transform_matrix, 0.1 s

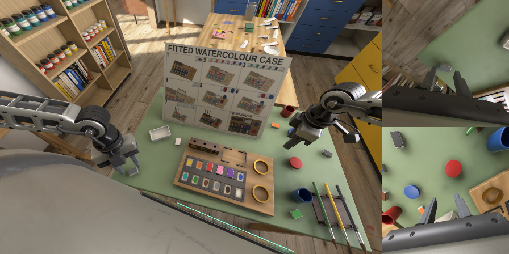R 454 -223 64, 0 1 -100, -96 27 1, 42. L 181 270 40, -15 -15 -98, 72 -69 0, 42. Base. Head 20 56. Camera 107 24 508, 53 19 -83, 34 -94 0
right matrix: -0.270 -0.963 -0.004 0.454 -0.963 0.270 0.005 -0.223 -0.004 0.005 -1.000 0.064; gripper: 0.042
left matrix: 0.678 0.721 -0.145 0.181 0.704 -0.693 -0.152 0.270 -0.210 0.001 -0.978 0.040; gripper: 0.042
base: 0.000 0.000 0.000
head: 0.350 0.977

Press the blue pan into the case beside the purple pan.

right matrix: -0.353 -0.936 -0.001 0.495 -0.936 0.353 -0.002 -0.270 0.002 0.000 -1.000 0.061
head: 0.347 0.976
